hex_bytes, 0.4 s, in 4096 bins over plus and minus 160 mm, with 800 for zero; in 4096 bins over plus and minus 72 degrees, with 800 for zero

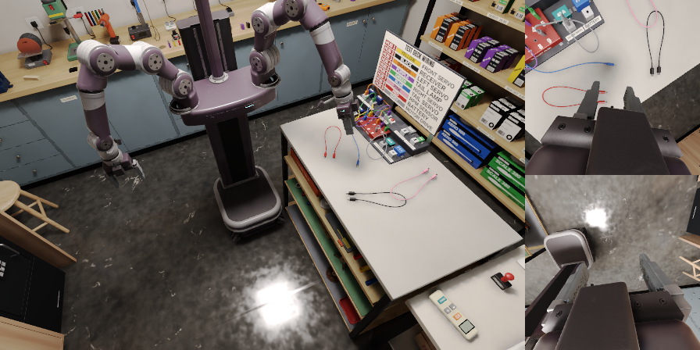R -614 857 701, 0 100 0, -93 0 -36, 94. L 297 784 856, 30 93 -22, -37 -10 -92, 46. Base. Camera 978, -6 78 63, 100 8 0

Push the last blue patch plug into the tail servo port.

8047FE80080080080000092783598681E6AE4DB836800800800
